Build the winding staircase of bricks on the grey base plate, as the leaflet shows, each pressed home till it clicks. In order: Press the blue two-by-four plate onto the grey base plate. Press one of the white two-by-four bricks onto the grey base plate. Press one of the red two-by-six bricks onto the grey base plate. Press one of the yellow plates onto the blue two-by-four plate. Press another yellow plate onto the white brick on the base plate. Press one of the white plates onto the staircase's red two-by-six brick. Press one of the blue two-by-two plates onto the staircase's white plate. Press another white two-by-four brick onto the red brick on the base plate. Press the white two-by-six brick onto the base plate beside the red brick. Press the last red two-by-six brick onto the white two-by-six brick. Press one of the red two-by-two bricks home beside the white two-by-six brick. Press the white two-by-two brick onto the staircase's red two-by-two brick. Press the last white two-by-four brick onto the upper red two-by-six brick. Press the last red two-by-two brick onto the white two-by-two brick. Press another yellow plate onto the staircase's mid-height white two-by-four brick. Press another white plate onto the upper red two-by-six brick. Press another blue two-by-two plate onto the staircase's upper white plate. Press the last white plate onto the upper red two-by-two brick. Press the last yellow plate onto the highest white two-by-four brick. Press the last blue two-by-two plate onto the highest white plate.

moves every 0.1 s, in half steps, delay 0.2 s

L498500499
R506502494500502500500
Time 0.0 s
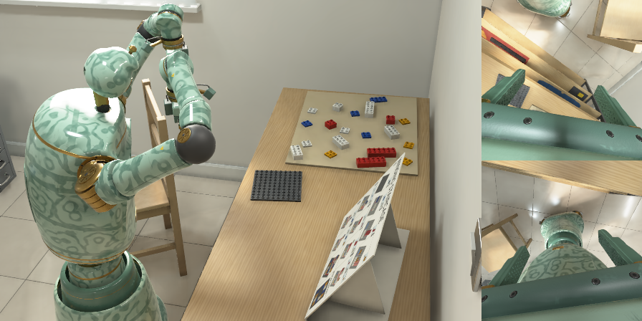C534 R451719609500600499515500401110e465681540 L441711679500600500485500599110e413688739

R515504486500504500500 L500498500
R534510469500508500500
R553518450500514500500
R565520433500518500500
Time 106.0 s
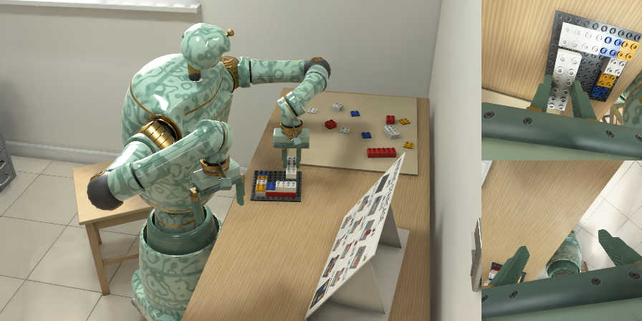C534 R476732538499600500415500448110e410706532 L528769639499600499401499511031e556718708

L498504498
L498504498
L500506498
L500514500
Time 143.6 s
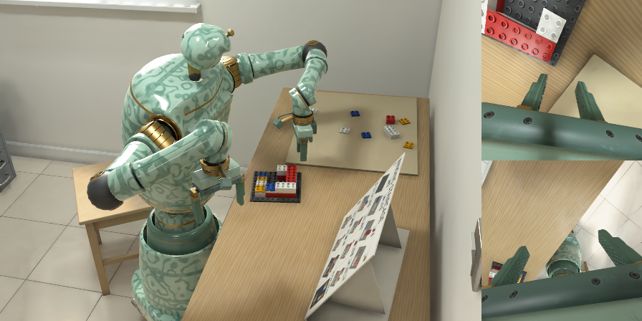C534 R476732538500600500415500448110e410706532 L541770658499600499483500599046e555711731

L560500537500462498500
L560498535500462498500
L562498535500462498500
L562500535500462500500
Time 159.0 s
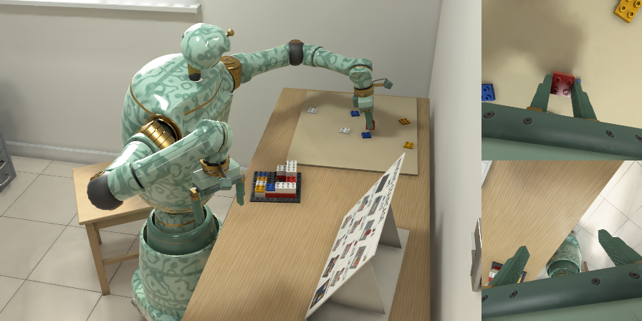C534 R476732538499600500415500448110e410706532 L601776706522598497481501402031e541724763

L413512432
L429518444
L452522464
L475520483
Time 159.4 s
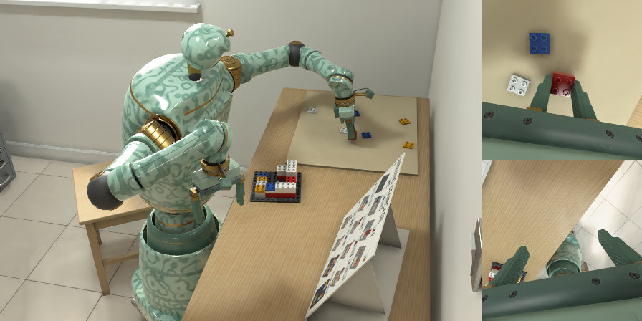C534 R476732538499600500415500448110e410706532 L583778692521598496481500402031e543726761

L490514493
L496508498
L498506500
hold
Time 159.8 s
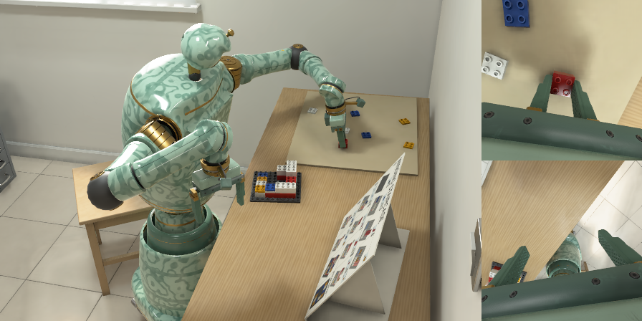C534 R476732538499600500415500448110e410706532 L578782688520598496481500402031e543727760

L500502502
hold
hold
L500500502502498500515
hold
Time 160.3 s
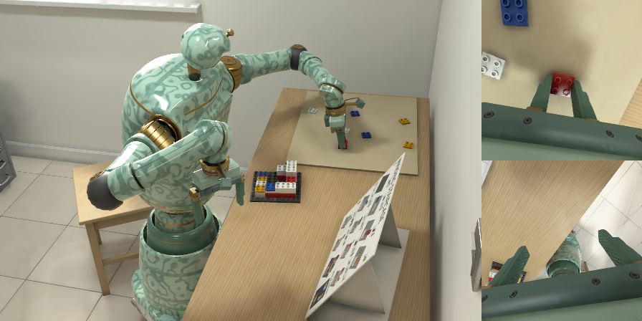C534 R476732538500600500415500448110e410706532 L578782688520598496481500402031e543727760

L500500500502500504500
L500498500501500512500
L500498500503500520500
L500498500505500526500
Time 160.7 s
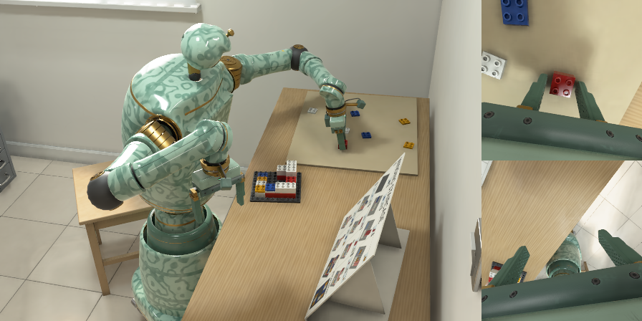C534 R476732538500600500415500448110e410706532 L578782688516599497482500402046e544727759

L498498500505500522500
L498498500503500516500
hold
hold
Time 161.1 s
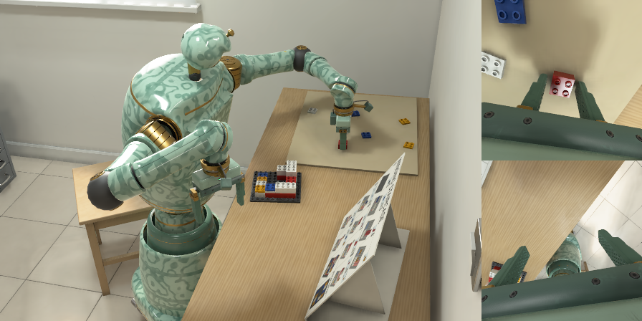C534 R476732538500600500415500448110e410706532 L578782688500600500482500402046e546727755

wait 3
L500500502
hold
L500500502
hold
hold
L500500500500500500474
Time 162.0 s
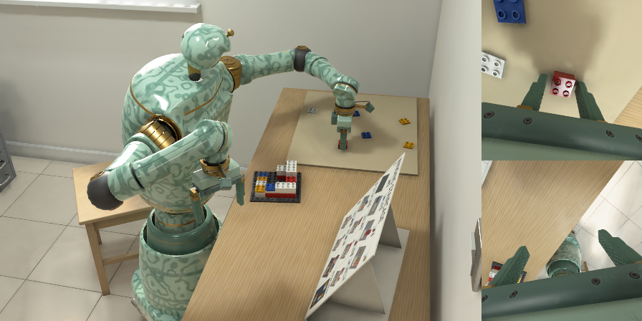C534 R476732538499600500415500448110e410706532 L578782688500600500482500402046e546727754

hold
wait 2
L498496500
L498484500
L496468498
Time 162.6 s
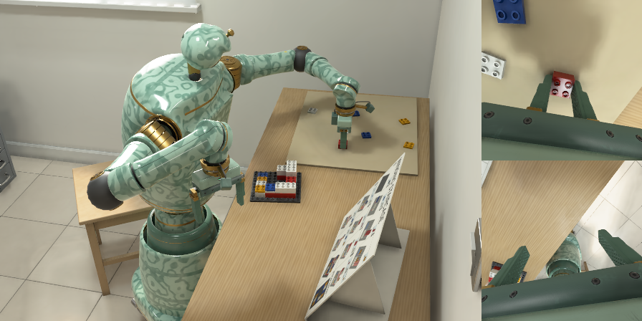C534 R476732538499600500415500448110e410706532 L578782688500600501482501402031e546727754

L483446489
L467430476
L448434461500498500500
L432450450
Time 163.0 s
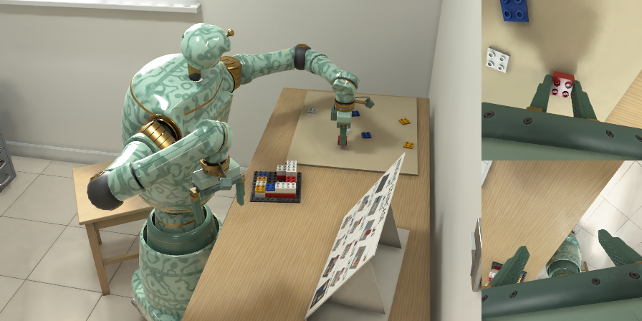C534 R476732538499600500415500448110e410706532 L575772686501600500482500402031e547722754

L423470444500498502500
L417484440500496502500
L415492440
L415498440498498500500
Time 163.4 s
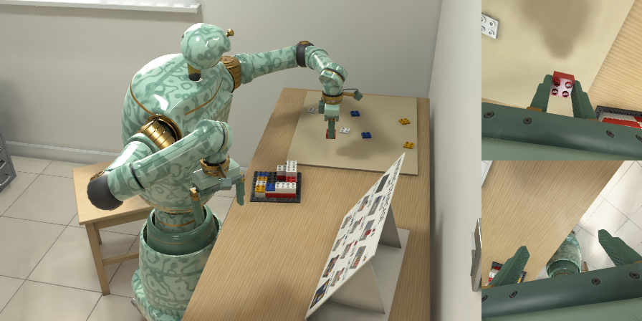C534 R476732538499600500415500448110e410706532 L561764676500600500484500401031e551720746

L417500440498496502500
L417500438
L415502438500496502500
L415502438
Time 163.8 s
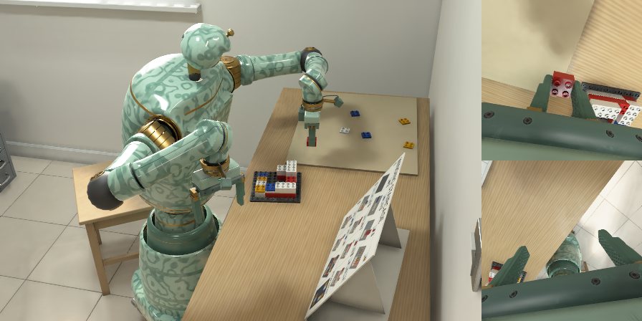C534 R476732538499600500415499448110e410706532 L541764661500600500486500401031e555722732

L421502442498498500500
L429502448498498500500
L450508463
L473510481
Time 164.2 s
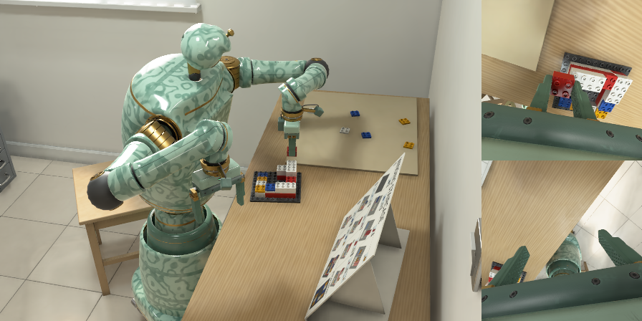C534 R476732538499600500415499448110e410706532 L526764651500600500488500401031e556725714

L490508493
hold
hold
hold
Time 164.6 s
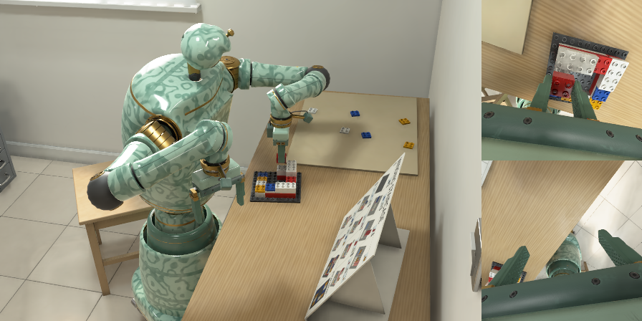C534 R476732538499600500415500448110e410706532 L521766647499600499489499401031e556726710

L500502500
L500506500500498500500
L500516502
L498522502
L500520502
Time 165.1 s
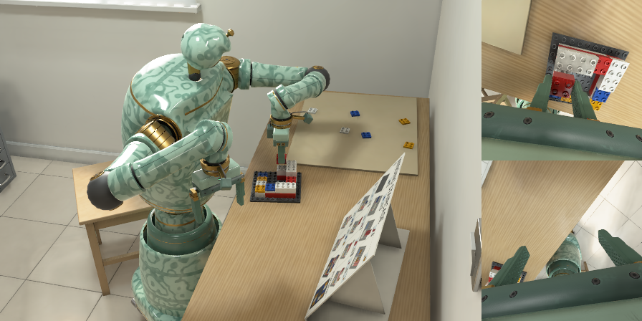C534 R476732538500600500415500448110e410706532 L521767646499600499489499401031e556727710

L502514500
L502510500
L500506500
L498504500
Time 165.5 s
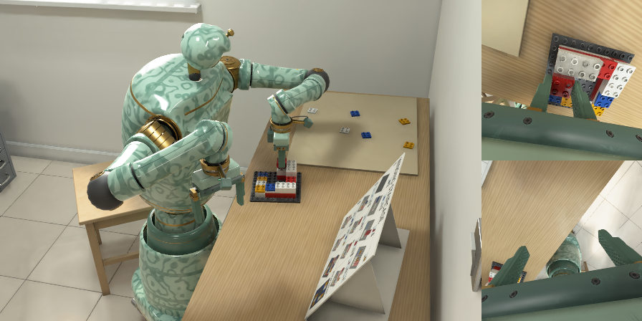C534 R476732538500600500415500448110e410706532 L521771647499600499489499401031e555730711

L498506500
L500510500
L500514500
L500516500
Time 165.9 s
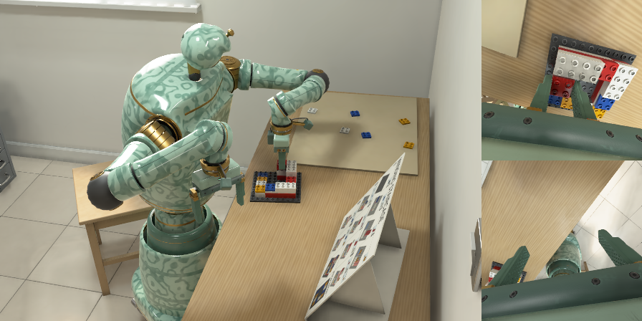C534 R476732538500600500415500448110e410706532 L521772646499600499489499401031e555730710

L500514500
L500514500
hold
hold
L500506502
